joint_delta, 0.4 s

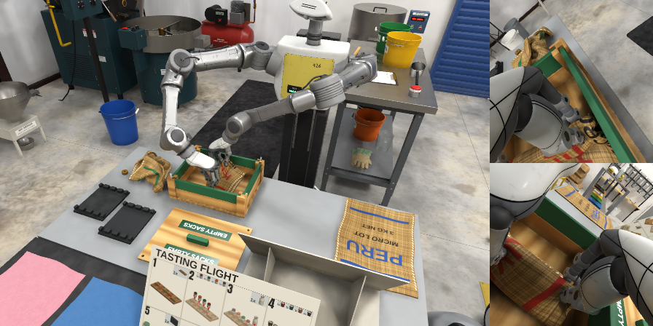R joints 82 61 -118 76 -7 49 67, 639 -247 80, 0 14 -99, -2 99 14, 0, tips 17 42 134, 25 59 136, 5 57 137, -11 51 131. L joints 101 8 -103 89 92 -31 13, 509 -255 80, -1 15 -99, -2 99 15, 3, tips 16 -36 135, 26 -54 136, 6 -56 137, -11 -53 132. Torso joints 715. Base. Camera 1535 186 918, -76 -25 -60, -33 94 2

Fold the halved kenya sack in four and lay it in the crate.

R446503516442520544440500t507546473i494472486m500481490 L477419507390535473450497t507450473i491529484m499518490r500501499 T502 B500500500
